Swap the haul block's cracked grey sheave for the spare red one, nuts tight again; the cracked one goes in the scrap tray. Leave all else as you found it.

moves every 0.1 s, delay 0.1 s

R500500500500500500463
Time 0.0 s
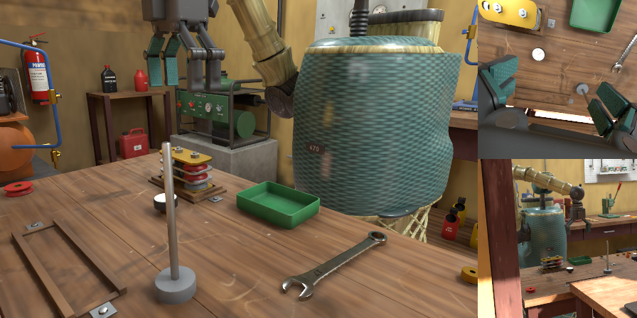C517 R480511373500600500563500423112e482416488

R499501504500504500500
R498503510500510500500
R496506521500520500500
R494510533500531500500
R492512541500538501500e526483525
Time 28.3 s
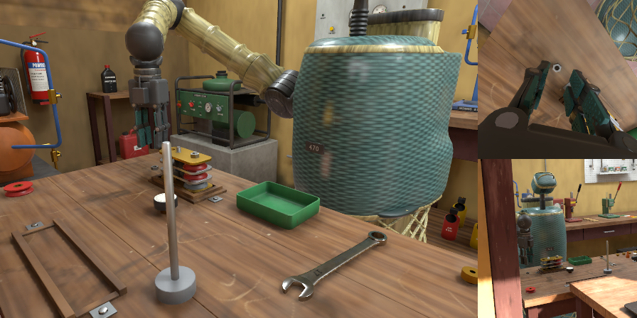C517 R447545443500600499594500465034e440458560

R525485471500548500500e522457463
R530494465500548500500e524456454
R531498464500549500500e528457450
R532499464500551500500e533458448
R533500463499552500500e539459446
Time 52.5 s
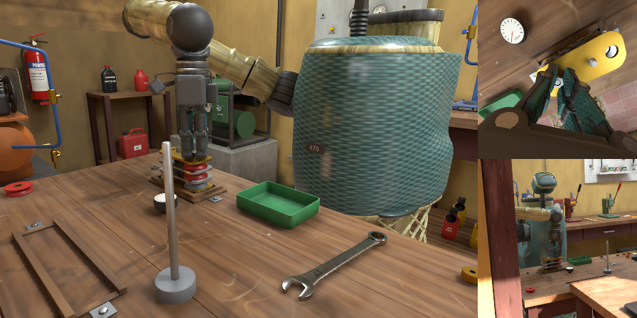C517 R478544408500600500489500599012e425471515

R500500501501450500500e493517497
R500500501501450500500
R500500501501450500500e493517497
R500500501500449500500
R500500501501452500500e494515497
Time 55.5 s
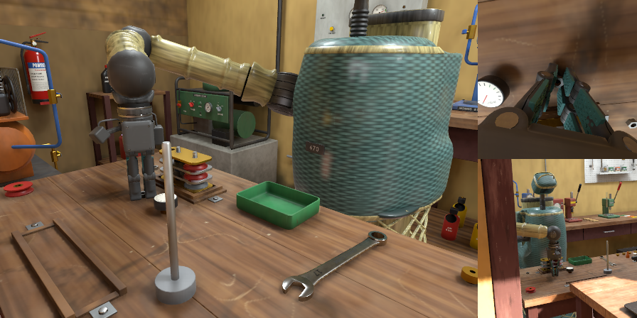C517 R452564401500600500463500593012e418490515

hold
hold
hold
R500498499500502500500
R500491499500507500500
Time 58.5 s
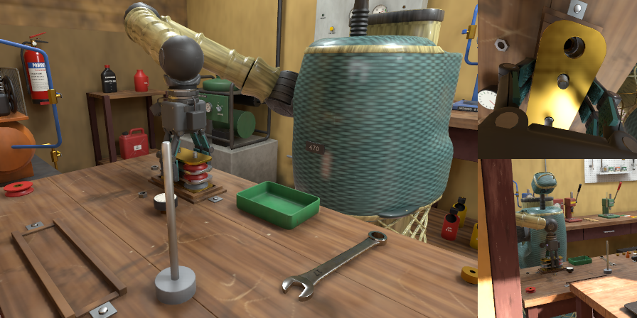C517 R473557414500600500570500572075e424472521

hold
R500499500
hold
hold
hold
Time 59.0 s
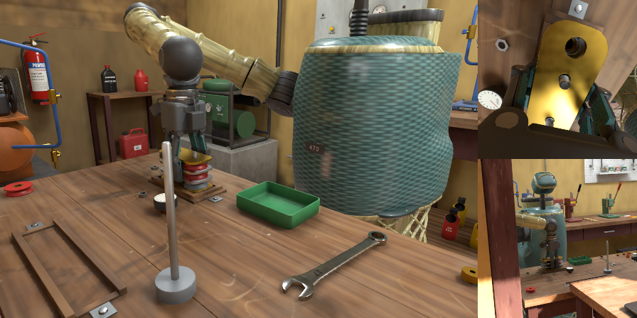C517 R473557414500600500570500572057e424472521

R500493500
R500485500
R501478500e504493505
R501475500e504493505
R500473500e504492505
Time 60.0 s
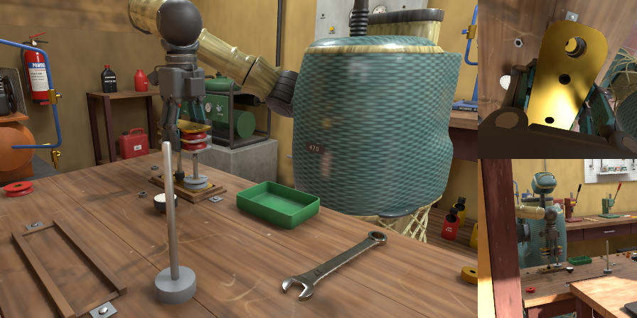C517 R473540414500600500570500572057e428466525

R500499499
hold
hold
hold
R493498501
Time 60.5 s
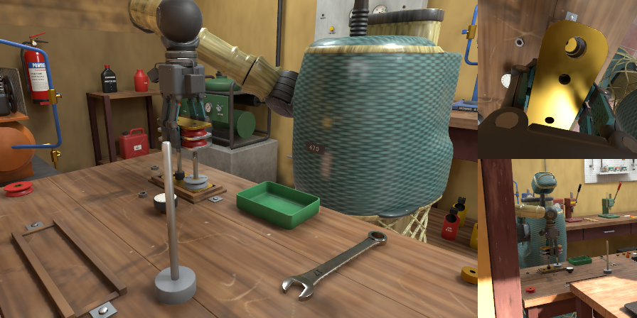C517 R473539414500600500570500572057e428466524

R485496503
R475496504
R468498505e495513515
R462500505
R457500506
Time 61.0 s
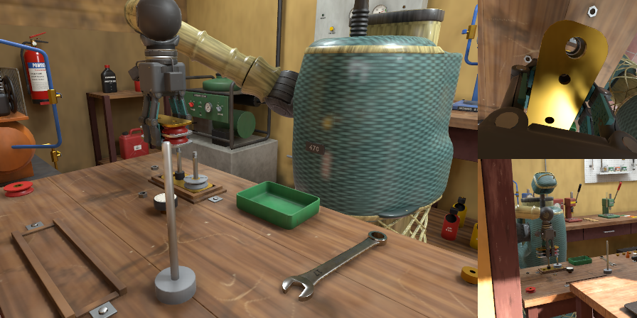C517 R458539416500600500570500572057e426471532

R455498507
R456498507e497512515
R460498506
R465501504
R474511503
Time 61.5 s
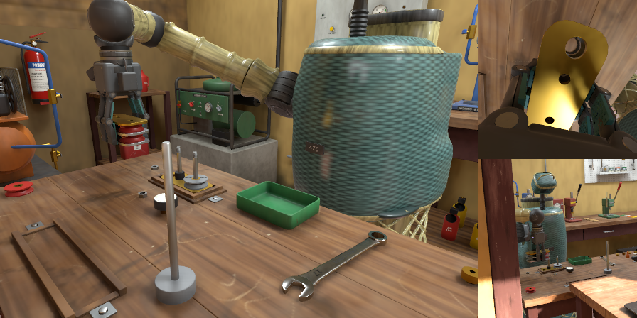C517 R437539419500600500570500572057e425476538

R483524502e494515503
R491537501
R497545501
R501540500
R502530500e495513497
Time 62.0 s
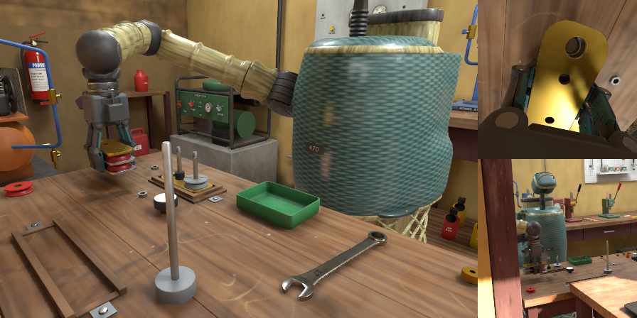C517 R430557420500600500570500571057e422483539

R501518500
R500510500
hold
R501500500
hold
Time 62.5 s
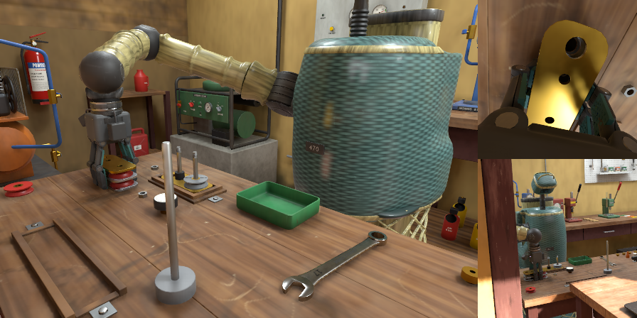C517 R430564420500600500570500572057e420487539

hold
R501501500500500500516
hold
hold
hold
R500495499
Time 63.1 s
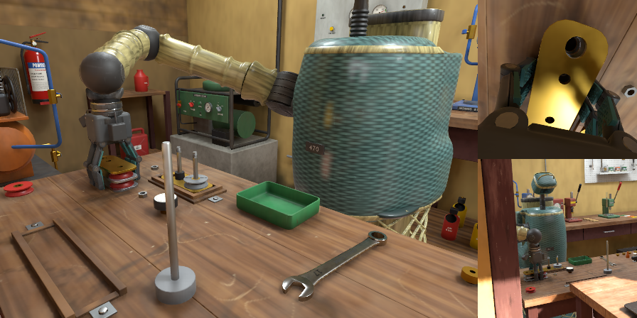C517 R430564420500600500570500572073e420487539

R500487499
R501474500
R501459500e506486503
R502451499501500500497e506484502
R505450498e507482500
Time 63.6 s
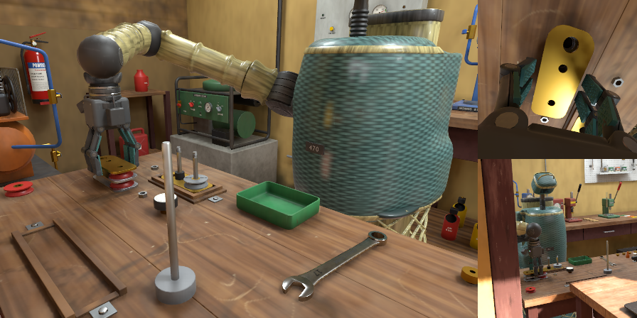C517 R430551420500600500570500572073e423481540

R518460495500500500500e507481496
R536478491e505484489
R548492488e504485482
R551499487e504485478
R551500487e504486476
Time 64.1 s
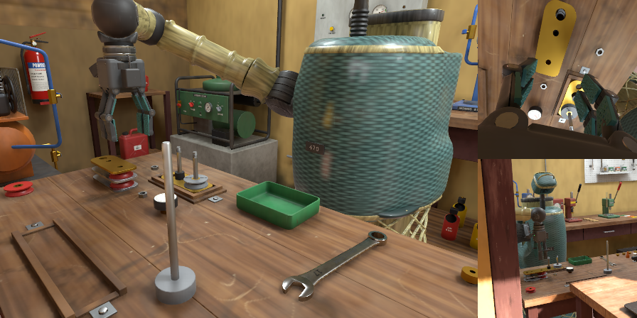C517 R444537417500600500570500572070e425473536

R551500487e505486474
R551500487e506485473
R551500487e507484471
R542504489e505489475
R526510493e502497483
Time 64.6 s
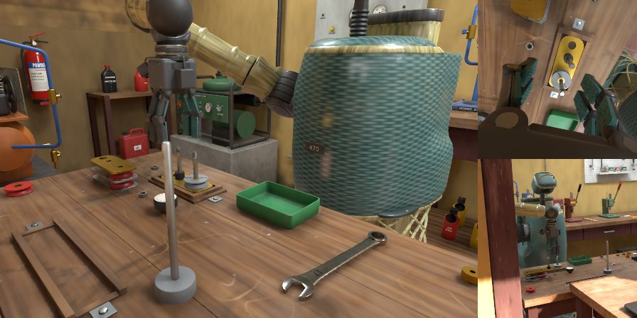C517 R474537409499600500570500572070e429463519

R511511497
R503506500
hold
hold
hold
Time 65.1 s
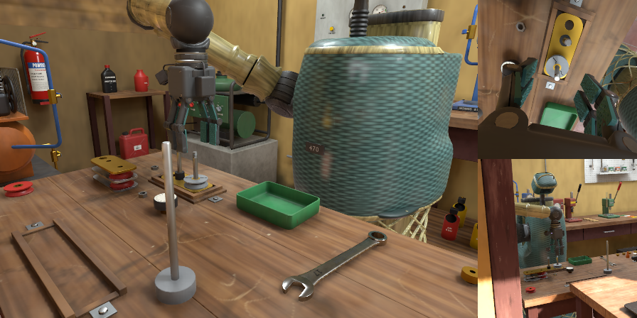C517 R478540408500600500570500572070e429464517

R500510499500500500495
R500522499
R500535500e492514492
R501543500e490518490
R501537500e493515490
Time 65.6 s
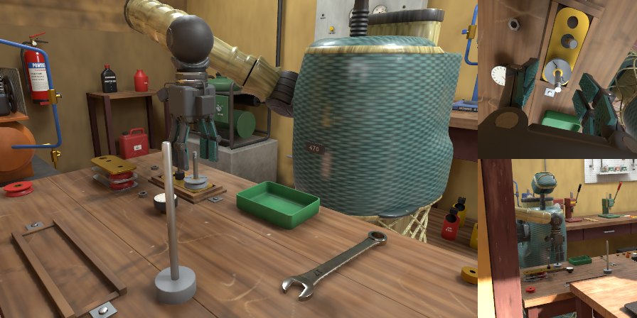C517 R478554408500600500570500572065e426469513

R501523500e496509494
R501509501
R500502500
hold
R500500500500500500476
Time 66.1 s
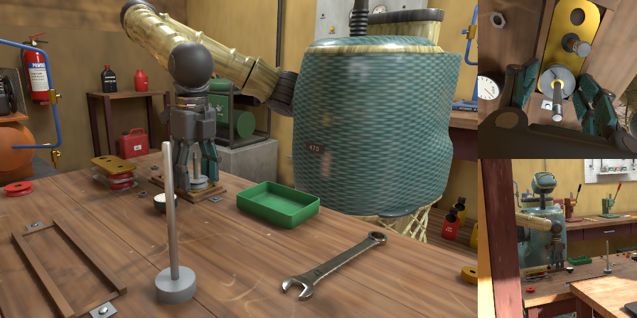C517 R478560408500600500570500571065e425471512

hold
hold
hold
hold
hold
R501491500
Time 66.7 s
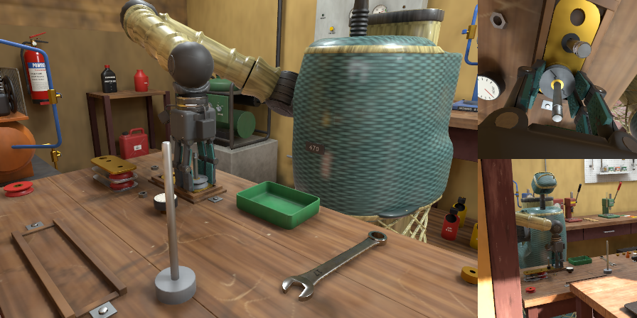C517 R478560408500600500570500571047e425471512

R501482500
R501474499e504491506
R500469499e505490507
R500466500e506488507
R502466499500502500500e508486505
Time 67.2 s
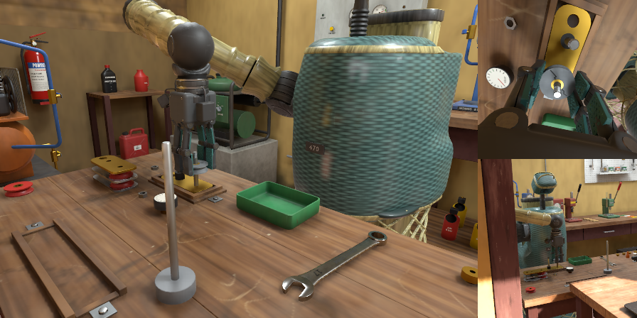C517 R478550408500600500570500572047e427467514

R511471494500511500500e512481495
R522478487500520500500e516476484
R534487481500527500500e520471471
R543496477500532500500e524469462
R546500475500534500500e528469458
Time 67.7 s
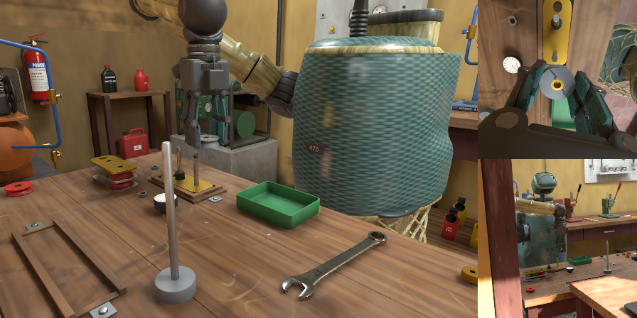C517 R490536402500600500590500544047e437452504

R546500475500533500500e532470459
R545500476499533500500e535470461
R544503476499534499500e537472462
R538515479499533499500e535478464
R529527484499531500500e531485467
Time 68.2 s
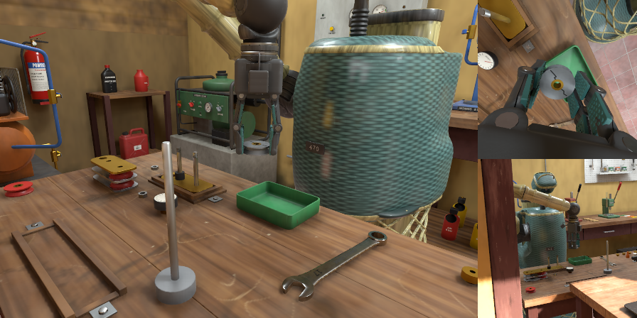C517 R514538389499600500598501482047e456436482

R515528492499524500500
R505521498499515499500
R500511501500508499500
R499504500
R500501500500500500500
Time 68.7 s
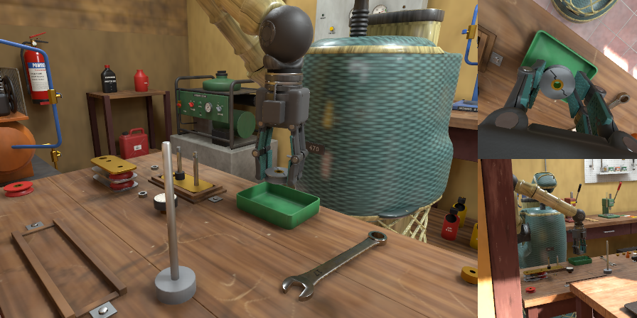C517 R520548386500600500588500452047e463434475

hold
R500501500
R500507500
R501515500
R500524500e498507487
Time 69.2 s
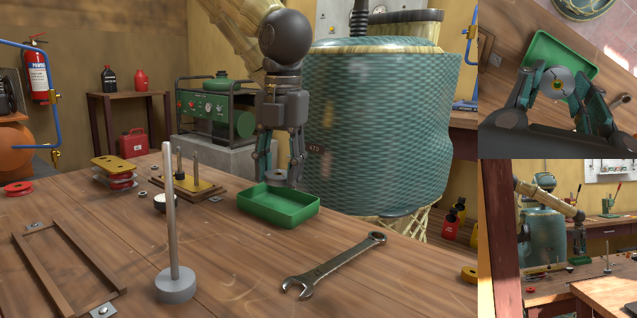C517 R520551386500600500588500452047e463434473

R500530500e498510484
R500525500e499508487
R500515500
R500506500
hold
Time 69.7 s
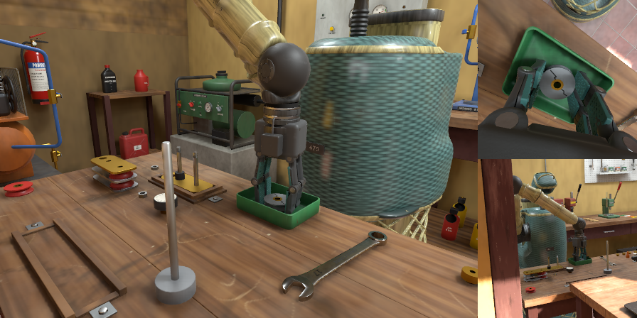C517 R520563386500600500588500452047e462438468

hold
R500499500500500500515
hold
hold
hold
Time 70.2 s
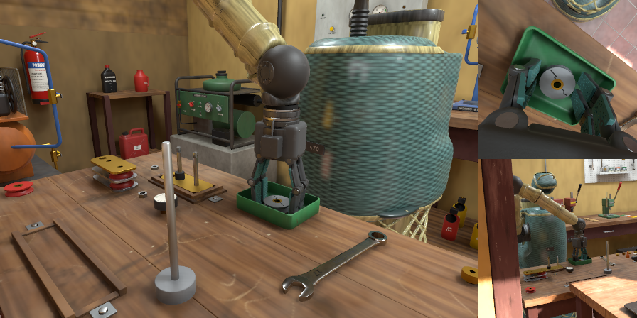C517 R520563386500600500588500452062e462438468

R501499500
R501491500
R500481500
R500466500500498500500e498492519
R499454501500495500514e495492524
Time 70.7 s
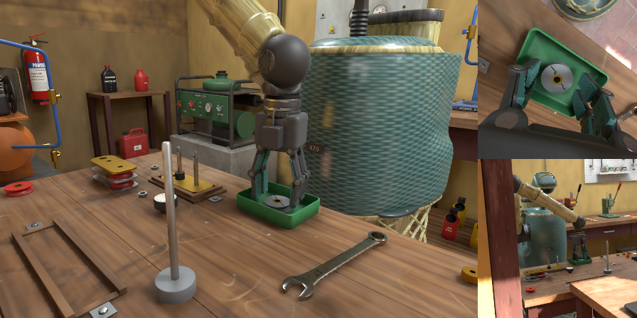C517 R520554386500600500588500453062e463435472

R492451501500494500500e492494528
R482457502500494500500e489498528
R466475505501494500500e481506528
R452492507501494500500e475514528
R447501508500494500500e473518528
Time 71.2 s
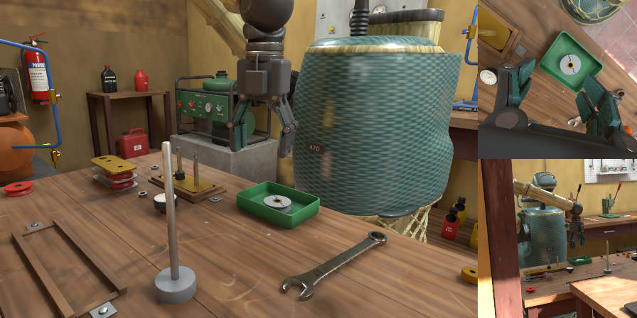C517 R509537388500600500593500462076e457435485

R447500508500494500500e475518527
R447500508500494500500e477517526
R447501507500494501500e479517525
R446501507500494501500e482517523
R447500508500494501500e483517523
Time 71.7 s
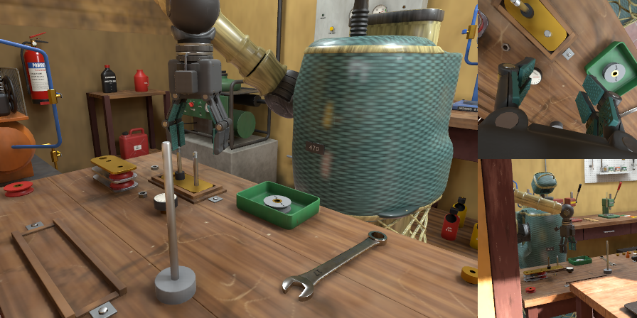C517 R480537392500600500596500473076e443445500

R447500508501494501500e485517521
R447500508500495501500e487516519
R447500507500495501500e487516519
R447500507500494501500e488516516
R448500507500494500500e489516515
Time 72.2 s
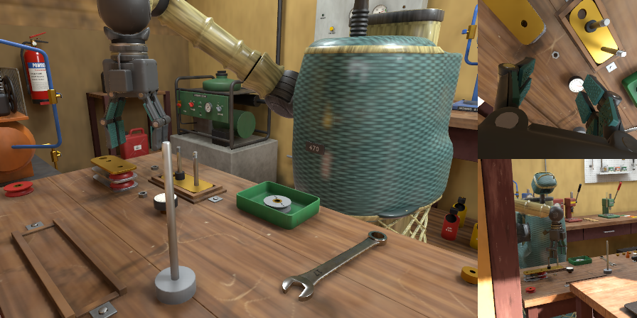C517 R450537396500600500599500484076e435454512

R447500508500494501500e490515513
R447500508500494501500e491514511
R448500508500494501500e492513508
R448500507500494501500e493513506
R447500507500494501500e493513504
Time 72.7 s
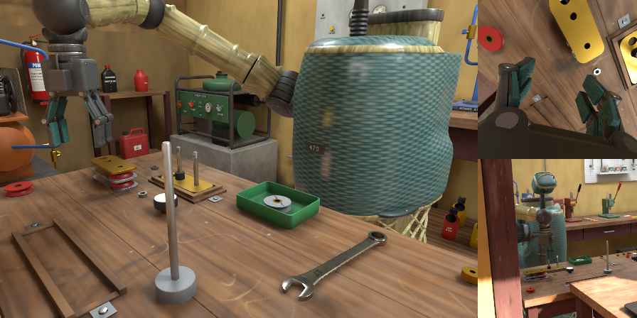C517 R418537401500600500600500497076e428465520

R447499507500494501500e494512502
R448500507500494501500e494512500
R449503507500495501500e493513498
R451508507500495501500e493514496
R465524505500494501500e492516496
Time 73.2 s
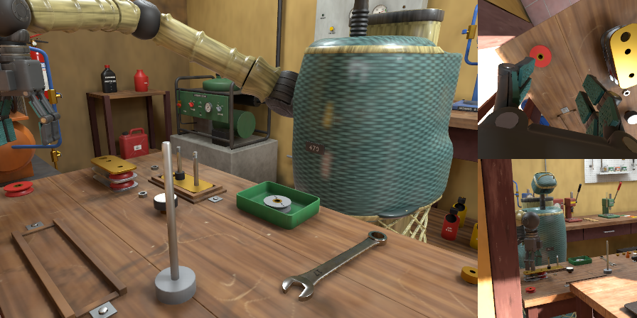C517 R392538404501600500600499507076e425471520

R481538502500494501500e492518498
R493536500500496501500e493515498
R499525499500497501500e496510499
R502511499
hold
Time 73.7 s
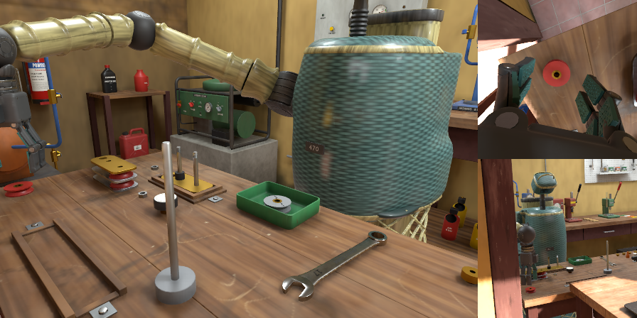C517 R384553405500600500599500515076e421479519

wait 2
R500500500
hold
R500505499500500500489
R499515497
R499522497
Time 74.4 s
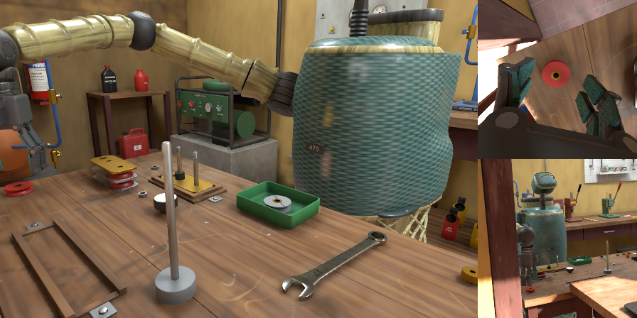C517 R384555405500600500599500515073e421480518

R500523499e496510497
R501516500e497508500
R500507500e498504500
hold
hold
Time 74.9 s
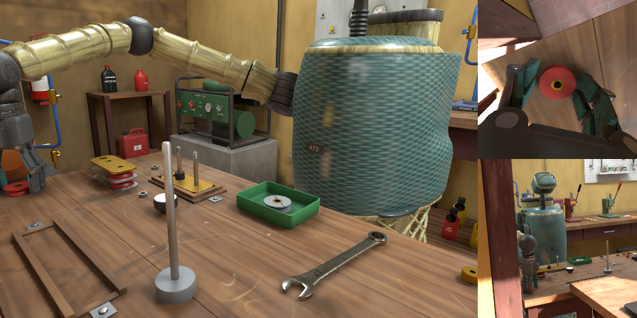C517 R384564405500600500599500515065e420483518

R501499500500500500476
hold
hold
hold
hold
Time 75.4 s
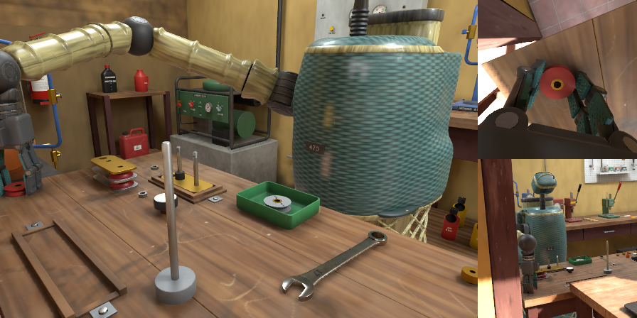C517 R384563405500600500599500515048e420483518

hold
R500499500500500500504
hold
hold
hold
R501489499500499500500
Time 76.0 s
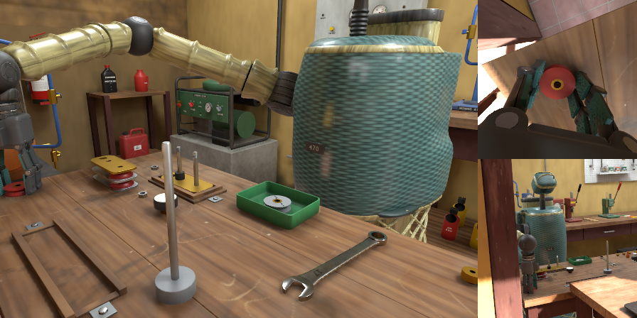C517 R384563405500600500599500515048e420483518

R501477499500497500500
R501462500500494500500e505488502
R503452500501492500500e506486502
R511450500501491500500e508482504
R524457500500491500500e508481506
